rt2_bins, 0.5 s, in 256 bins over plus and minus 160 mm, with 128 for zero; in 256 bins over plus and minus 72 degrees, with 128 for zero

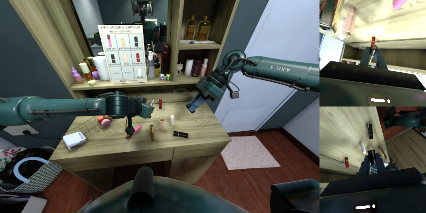R 426 -180 916, -8 56 -82, -96 18 22, 18. L 490 -4 870, 63 -42 -65, 58 81 4, 18. Base. Head -7 41. Camera 113 -10 1210, 75 -9 -66, -12 -99 0

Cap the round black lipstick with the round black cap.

0 138 168 197 193 135 122 255 77 89 171 99 95 135 254 128 128 128 128 128
